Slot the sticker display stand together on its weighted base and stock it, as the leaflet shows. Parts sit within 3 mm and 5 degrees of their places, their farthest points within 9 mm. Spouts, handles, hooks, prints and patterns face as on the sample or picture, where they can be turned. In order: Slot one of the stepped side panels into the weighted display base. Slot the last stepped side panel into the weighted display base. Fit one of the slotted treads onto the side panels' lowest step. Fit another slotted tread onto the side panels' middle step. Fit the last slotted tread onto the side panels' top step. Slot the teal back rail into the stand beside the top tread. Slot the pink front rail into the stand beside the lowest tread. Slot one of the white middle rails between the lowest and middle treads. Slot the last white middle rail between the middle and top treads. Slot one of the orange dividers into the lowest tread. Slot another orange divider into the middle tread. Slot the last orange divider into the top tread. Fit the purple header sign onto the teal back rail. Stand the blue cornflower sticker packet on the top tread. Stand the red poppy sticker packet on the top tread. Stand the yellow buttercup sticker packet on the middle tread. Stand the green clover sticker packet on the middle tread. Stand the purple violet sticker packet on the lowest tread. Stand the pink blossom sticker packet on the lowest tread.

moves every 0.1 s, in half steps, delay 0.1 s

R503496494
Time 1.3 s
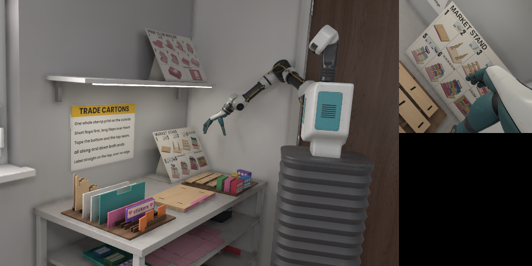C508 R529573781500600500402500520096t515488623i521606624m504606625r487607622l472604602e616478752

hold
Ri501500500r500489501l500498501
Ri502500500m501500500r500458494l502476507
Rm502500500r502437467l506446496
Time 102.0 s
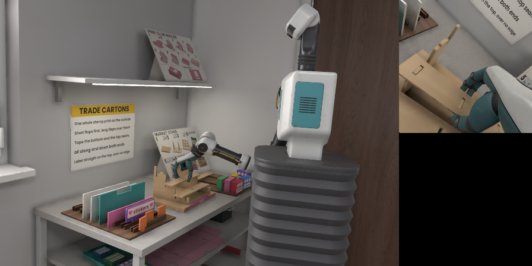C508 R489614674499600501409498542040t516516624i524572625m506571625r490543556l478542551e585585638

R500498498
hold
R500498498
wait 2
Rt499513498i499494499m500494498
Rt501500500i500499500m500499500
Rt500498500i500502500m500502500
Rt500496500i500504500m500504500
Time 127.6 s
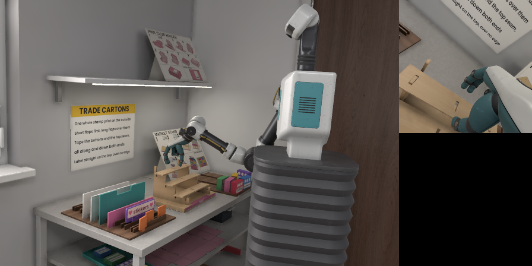C508 R478597679499600501413499549055t515512624i524582625m506582625r490540566l479539560e568579643

R446452519498490500500t500512500i500488500m500488500
R459482513
R481502505500496500500t500511500i499488500m500488500
Rt500510500i499489500m500489500
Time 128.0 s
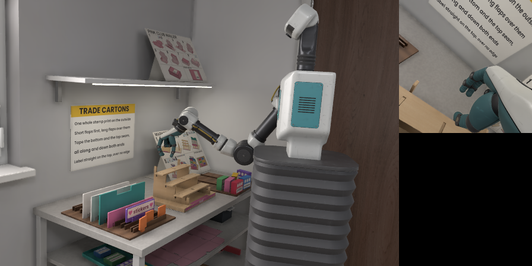C508 R467588683500600500410500543034t515522624i524571625m506571625r490540566l479539560e558573647

Rt500509500i500495500m500495500
R502496498t500503500i500495500m500495500
Rt500501500i500499500m500499500
Rt500505499i500496499m500496499r500500499l500500499
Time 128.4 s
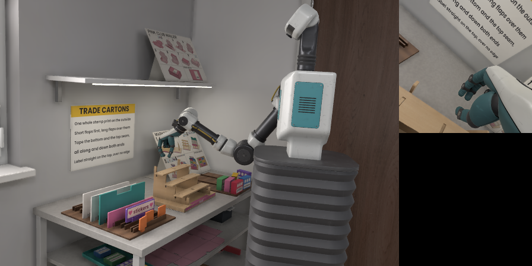C508 R467589683500600500410500543018t515530624i524563626m506563626r490540566l479539560e557573647

Rt500502499i500498499m500498499r499500500l500501500 B501504499
Rt501508498i499495499m500495498r500500499l500501499 B503511498
Rt500501500i500501500m499500500r500500501l500500501 B505521496
Rt500505499i500499500m500498500r500500499l500500499 B507530495
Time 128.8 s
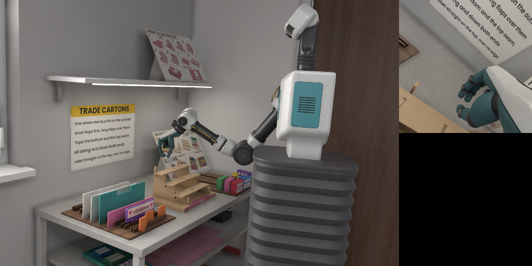C508 R467589682500600500410500543008t516535623i523559625m506559624r490540565l479540559e557573645

Rt499496501i501503501m500503501r500500501l500500501 B510539493
B512546492
Rt500496501 B514553490
B515559489
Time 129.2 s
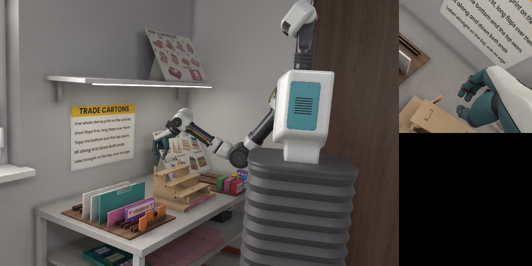C508 R461588667500600500411500545013t515533624i524561625m506561625r490540566l478539560e551573631

B516562488
B517566488
B518567488
B518567488
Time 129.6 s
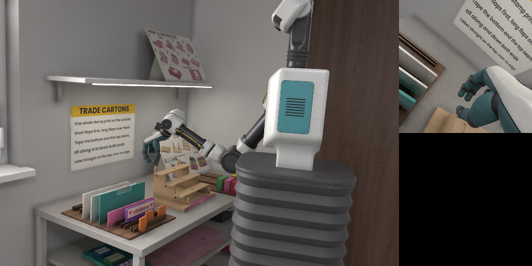C508 R453589646500600500412500548014t515532624i524562625m506562625r490540566l478539560e542573608

B517566487
B516565488
B515561489
B514555490
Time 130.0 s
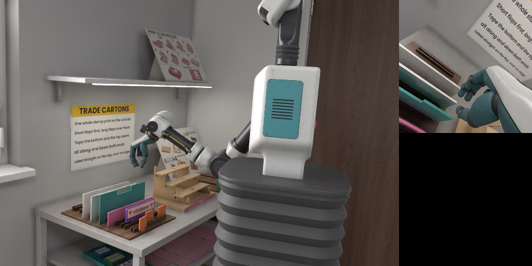C508 R443589625500600500414500551014t515532624i524562625m506562625r490540566l478539560e530573583

R502496498 B513549491
B511543492
B509535493
B507525495
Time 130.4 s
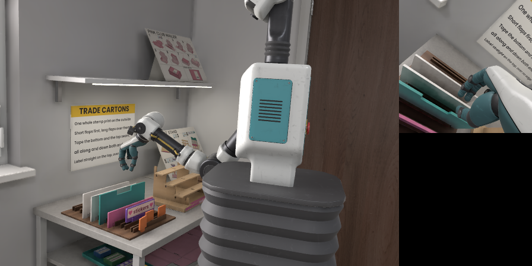C508 R435589610500600500416500554014t515532624i524562625m506562625r490540566l478539560e521573565

B504516497
B501507499
hold
hold
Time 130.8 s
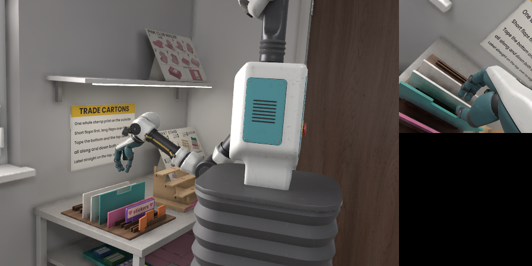C508 R433588605500600500416500554014t515532624i524562625m506562625r490540566l478539560e518573558

hold
hold
hold
hold
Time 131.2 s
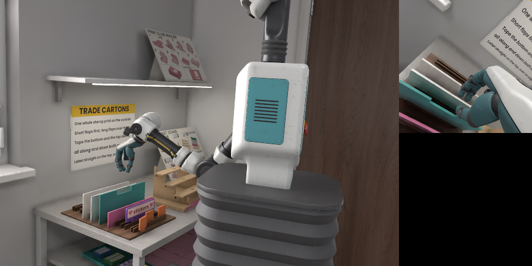C508 R433589606500600500416500554014t515532624i524562625m506562625r490540566l478539560e518573558

hold
hold
hold
hold
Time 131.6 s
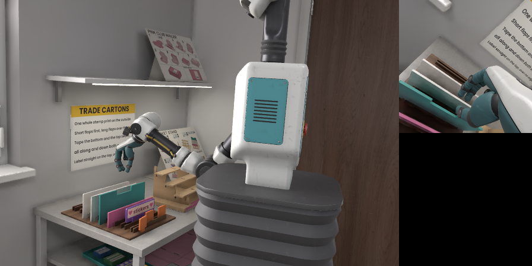C508 R433589606500600500416500554014t515532624i524562625m506562625r490540566l478539560e518573558

R501510496
R501526496
R502550498
R504564501
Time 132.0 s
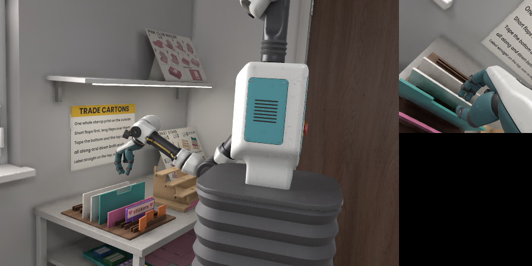C508 R433593605500600500416500554014t515532624i524562625m506562625r490540566l478539560e519574558

R504572501
R504570501
R502560498
R502548498
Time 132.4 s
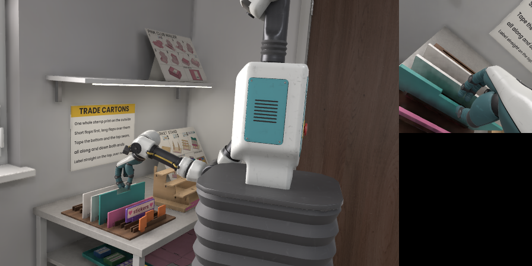C508 R434608606500600500416500554014t515532624i524562625m506562625r490540566l478539560e522576556

R500532498
R500520498
R500508498
hold
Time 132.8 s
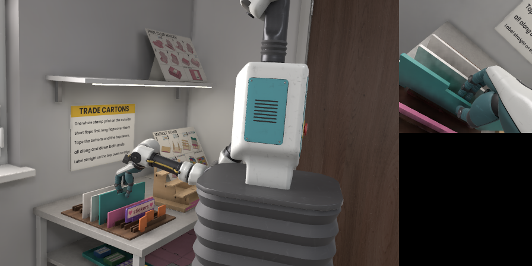C508 R433615606500600500416500554014t515532624i524562625m506562625r490540566l478539560e523577555

hold
Rt500504500i500495500m500495500
hold
Rt500504500i500494500m500495500
Rt500504500i500494500m500495500
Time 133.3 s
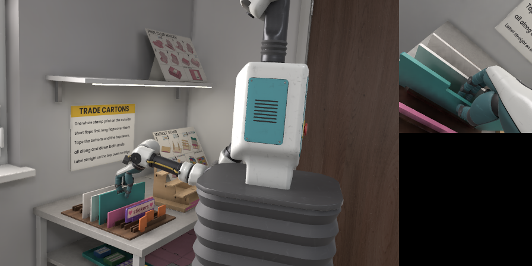C508 R433615606500600500416500554007t515535624i524557626m506557625r490540566l478539560e524577555

Rt500504500i500494500m500495500
Rt500499500i499498499m500497500
Rt501507497i498496498m500498498r500500499l501500499
Rt501514495i498494497m499496497r500500497l501500497
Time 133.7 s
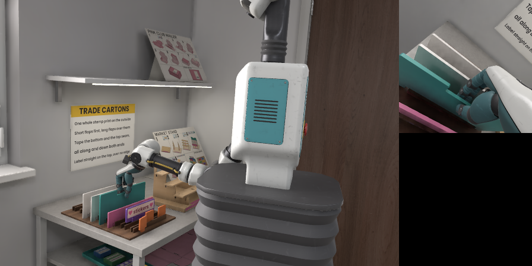C508 R433615606500600500416500554004t515535625i524553626m506554626r490540566l478539560e524577555

Rt502519493i498492497m499494496
Rr500500497l501500497
Rr500500497
Rt502516494r500500497l500500498
Rr500500497l500500498
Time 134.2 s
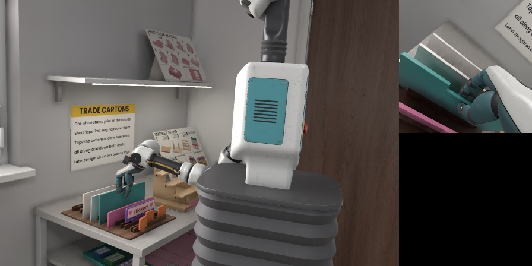C508 R433615606500600500416500554001t515538624i524554626m506554625r490540563l479539556e524577555

hold
Rr500501497l500501498
hold
hold
R501488496t501516494r500501498l500501498
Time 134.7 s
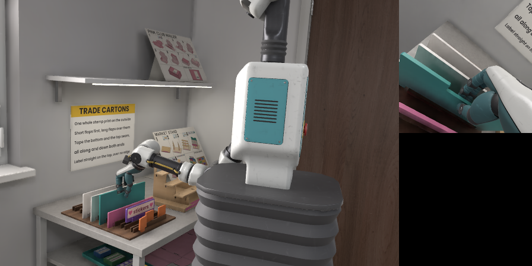C508 R433615606500600500416500554001t515538624i524554626m506554625r490541558l479540553e524577555

R501478496
R500468498
R502462498r499502499
R502462498
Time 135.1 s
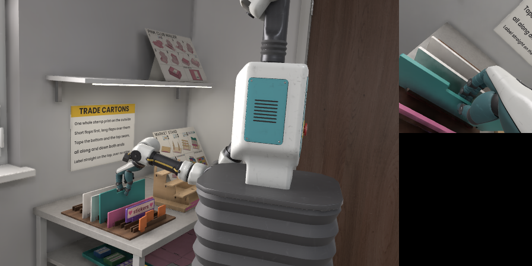C508 R433612606500600500416500554001t515538624i524554626m506554625r490541556l478541551e523577555

R502468498
R500478498
hold
hold
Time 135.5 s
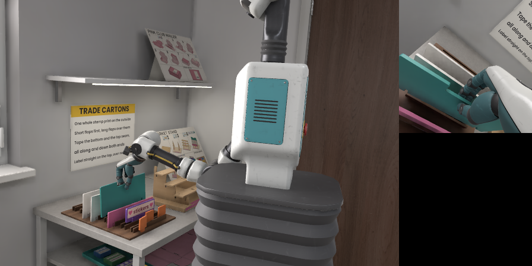C508 R434606606500600500416500554001t515538624i523554626m506554625r490543556l478541551e523576556

hold
R501480496
R503462496
R502442498
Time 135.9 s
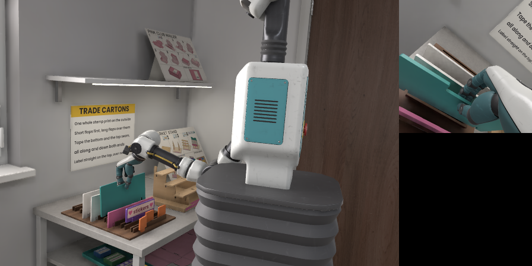C508 R434606606500600500416500554001t515538624i523554626m506554625r490543556l478541551e522576556

R504430503
R510420514
R518418526
R531424544
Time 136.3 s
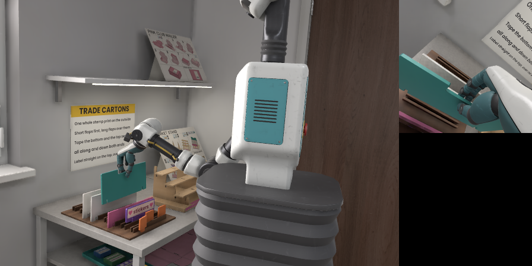C508 R434592607499600500416499554001t515538624i523554626m506554625r490543556l478541551e520574559

R540430560500498502500
R548436574
R551442578500498502500
R552450583
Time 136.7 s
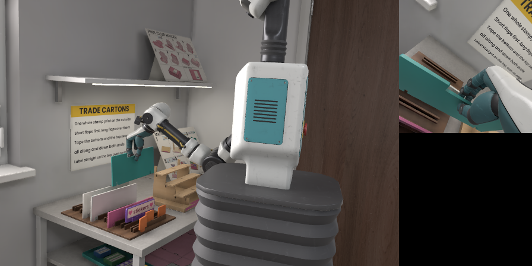C508 R442578620499600500416499554001t515538624i523554626m506554625r490543556l478541551e525569575

R554460585500500502500
R555472587500498502500
R557482590501498504500
R559492592
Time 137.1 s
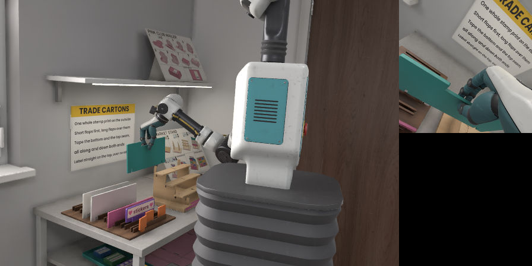C508 R452571638498600500415498553001t515538624i523554626m506554625r490543556l478541551e538559592

R559498592
R557500591500498502500
R557502591
R557502591502498502500
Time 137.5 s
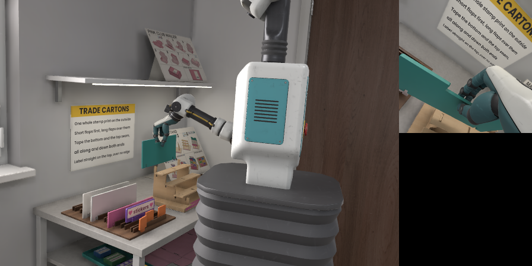C508 R464571658496600499415497552001t515538624i523554626m506554625r490543556l478541551e550548603

R553502587
R543514579502500502500
R524526561500500502500
R504532535
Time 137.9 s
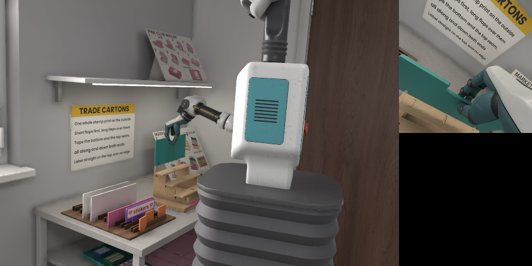C508 R475573677495600500414496551001t515538624i523554626m506554625r490543556l478541551e552540608

R491528515
R490516500
hold
R501494494502500500500
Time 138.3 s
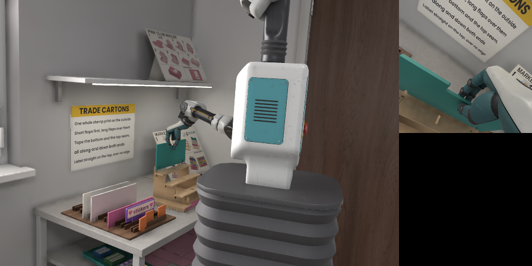C508 R474579683494600499414496551001t515538624i523554626m506554625r490543556l478541551e544541606

hold
hold
hold
hold
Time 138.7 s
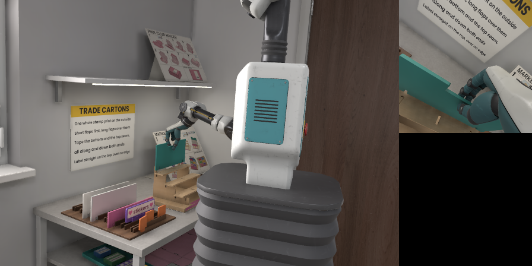C508 R474579683494600500414495551001t515538624i523554626m506554625r490543556l478541551e544541606

hold
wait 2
R503500496505500507500
R503504496506500511500
R503504496504500509500
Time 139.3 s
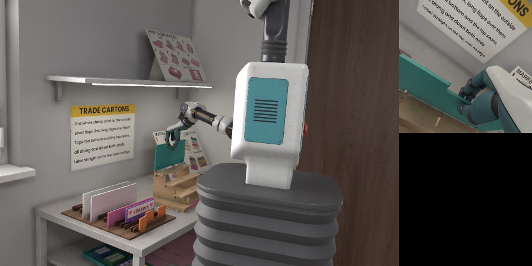C508 R474580683491600502414492551001t515538624i523554626m506554625r490543556l478541551e545541606

R496502497
R496504497
R498508498
R500508498498500498500
